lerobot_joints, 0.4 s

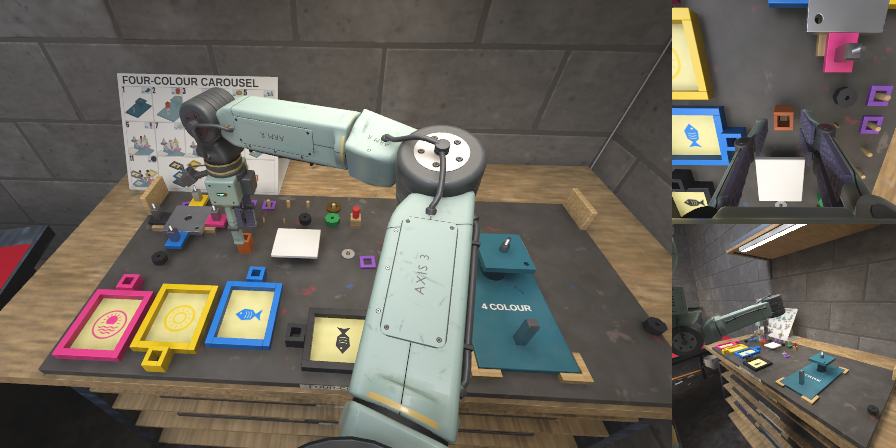R joints 21 105 -92 91 -75 88 -21, 719 234 83, 0 0 -100, 100 2 0, 41. Torso joints 618. Base. Camera 239 5 553, 73 5 -68, 7 -100 0
{"j1.pos": 21.0, "j2.pos": 105.4, "j3.pos": -91.6, "j4.pos": 91.3, "j5.pos": -74.6, "j6.pos": 88.2, "j7.pos": -21.1, "grip.pos": 34, "t1.pos": 618.2, "forward.pos": 0.0, "left.pos": 0.0, "turn_left.pos": 0.0}

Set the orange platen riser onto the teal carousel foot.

{"j1.pos": 21.0, "j2.pos": 104.7, "j3.pos": -92.2, "j4.pos": 91.7, "j5.pos": -75.2, "j6.pos": 87.5, "j7.pos": -20.9, "grip.pos": 34, "t1.pos": 618.1, "forward.pos": 0.0, "left.pos": 0.0, "turn_left.pos": 0.0}
